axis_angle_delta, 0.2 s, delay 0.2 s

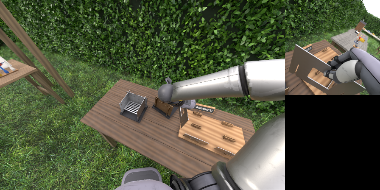R 399 -257 1092, 34 -23 -91, -30 -94 12, 0, tips 12 32 104, 20 42 105, 5 42 106, -9 36 47. Base. Camera 129 -9 1496, 66 -6 -75, -9 -100 0

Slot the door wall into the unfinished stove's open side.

position: 4.0 10.4 0.9; rotation: -0.01 0.00 1.00 32.4; thumb: 0.3 1.4 -0.5; index: -0.2 -0.6 -0.2; middle: 0.0 -0.6 -0.3; ring: 0.0 -0.1 0.0
base: 0.0 0.0 0.0
